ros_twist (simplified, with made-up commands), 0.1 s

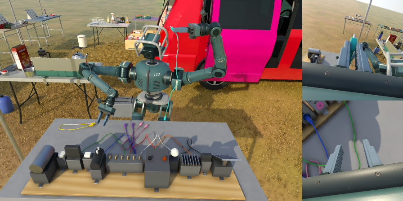R 509 -217 134, 61 -19 -76, -29 -96 1, 42. L 318 195 710, 24 -97 -4, -97 -24 0, 12. Base. Camera 1349 325 894, -83 -20 -52, -25 97 2

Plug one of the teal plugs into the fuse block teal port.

right_twist: {linear: {x: 0.000, y: 0.000, z: 0.000}, angular: {x: 0.00, y: 0.00, z: 0.00}}
right_gripper: {position: 0.042}
left_twist: {linear: {x: 0.000, y: 0.000, z: 0.000}, angular: {x: 0.00, y: 0.00, z: 0.00}}
left_gripper: {position: 0.000}
cmd_vel: {linear: {x: 0.003, y: -0.094}, angular: {z: 0.00}}
